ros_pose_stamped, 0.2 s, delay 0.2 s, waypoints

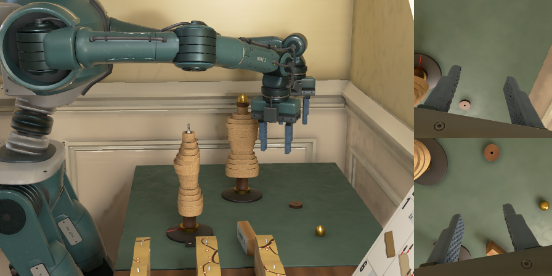R 558 -36 177, 3 7 -100, 90 -44 0, 50. L 639 211 181, 0 0 -100, 100 -3 0, 55. Base. Camera 330 -1601 644, 4 96 -27, 100 -4 0
right_pose: {position: {x: 0.5577, y: -0.0355, z: 0.1769}, orientation: {x: -0.849, y: -0.527, z: -0.033, w: 0.022}}
right_gripper: {position: 0.0499}
left_pose: {position: {x: 0.6389, y: 0.2105, z: 0.1813}, orientation: {x: -0.717, y: -0.697, z: 0.001, w: 0.000}}
left_gripper: {position: 0.0554}
base: {forward: 0.0000, left: 0.0000, turn_left: 0.000}

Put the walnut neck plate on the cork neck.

right_pose: {position: {x: 0.6014, y: 0.0000, z: 0.0976}, orientation: {x: -0.890, y: -0.413, z: -0.174, w: 0.083}}
left_pose: {position: {x: 0.6388, y: 0.2107, z: 0.1810}, orientation: {x: -0.717, y: -0.697, z: 0.004, w: -0.002}}
base: {forward: 0.0009, left: 0.0000, turn_left: 0.000}
